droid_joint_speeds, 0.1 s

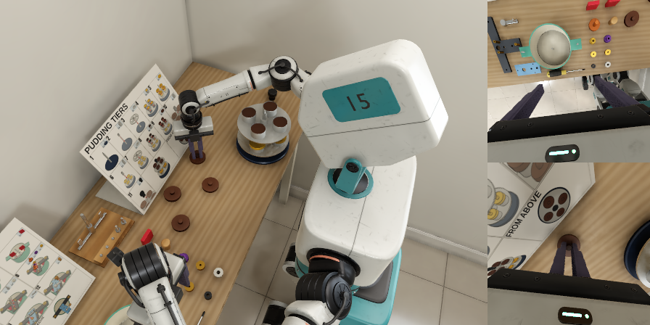R joints 97 23 -113 63 -74 75 -88, 586 -187 24, 0 0 -100, -83 -56 0, 14. L joints 130 75 -98 110 112 -115 40, 346 379 261, 0 0 -100, 0 -100 0, 128. Torso joints 300. Base. Camera 110 541 1123, 22 -55 -80, -92 -38 1

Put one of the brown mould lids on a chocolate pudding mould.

[0.19, 0.06, 0.07, 0.07, 0.06, 0.20, 0.01, 1.00, 0.00, 0.00, 0.00, 0.00, 0.00, 0.00, 0.00, 0.00, 0.000, 0.000, 0.000, 0.00]
